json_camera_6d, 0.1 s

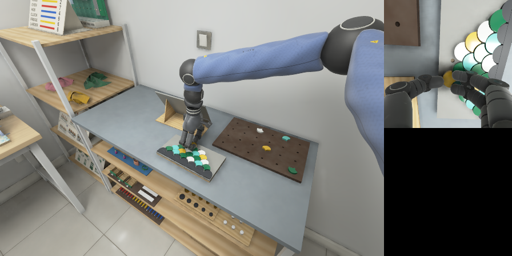R 6 76 869, 0 80 60, -55 50 -67, 14, tips 0 -20 159, 15 17 160, -15 16 160. Camera 630, 0 -78 -62
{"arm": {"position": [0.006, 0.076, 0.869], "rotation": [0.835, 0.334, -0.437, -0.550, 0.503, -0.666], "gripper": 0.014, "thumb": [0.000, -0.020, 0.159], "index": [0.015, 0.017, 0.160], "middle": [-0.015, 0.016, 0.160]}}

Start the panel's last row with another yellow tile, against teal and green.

{"arm": {"position": [0.007, 0.073, 0.866], "rotation": [0.837, 0.332, -0.434, -0.547, 0.504, -0.668], "gripper": 0.017, "thumb": [0.000, -0.022, 0.159], "index": [0.015, 0.019, 0.161], "middle": [-0.015, 0.018, 0.160]}}
